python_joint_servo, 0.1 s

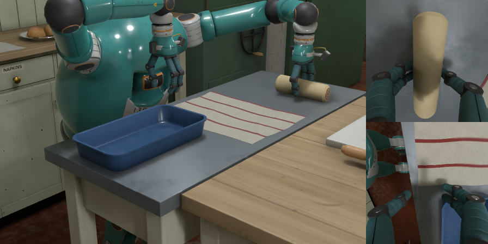R joints 149 72 -83 133 123 -85 91, 333 -116 86, 0 0 -100, 100 0 0, 61, tips 0 -41 146, 12 38 147, -12 38 147. L joints 119 78 -73 95 -79 96 -38, 550 272 28, 0 0 -100, 11 -99 0, 46, tips 0 33 145, 12 -31 146, -12 -31 146. Torso joints 323. Base. Camera 1376 -1103 521, -65 67 -36, 72 70 -2
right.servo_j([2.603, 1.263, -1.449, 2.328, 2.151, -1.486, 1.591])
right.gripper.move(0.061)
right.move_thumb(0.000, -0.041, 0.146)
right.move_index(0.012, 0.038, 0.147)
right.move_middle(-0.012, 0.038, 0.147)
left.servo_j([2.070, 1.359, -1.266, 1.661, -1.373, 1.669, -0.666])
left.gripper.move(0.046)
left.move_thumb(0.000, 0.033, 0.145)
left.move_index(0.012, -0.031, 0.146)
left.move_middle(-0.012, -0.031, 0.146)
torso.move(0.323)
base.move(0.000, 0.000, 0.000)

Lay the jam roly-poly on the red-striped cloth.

right.servo_j([2.603, 1.264, -1.448, 2.331, 2.152, -1.485, 1.592])
right.gripper.move(0.043)
right.move_thumb(0.000, -0.029, 0.146)
right.move_index(0.012, 0.026, 0.147)
right.move_middle(-0.012, 0.026, 0.147)
left.servo_j([2.111, 1.345, -1.246, 1.648, -1.357, 1.722, -0.694])
left.gripper.move(0.031)
left.move_thumb(0.000, 0.023, 0.144)
left.move_index(0.012, -0.026, 0.145)
left.move_middle(-0.012, -0.025, 0.145)
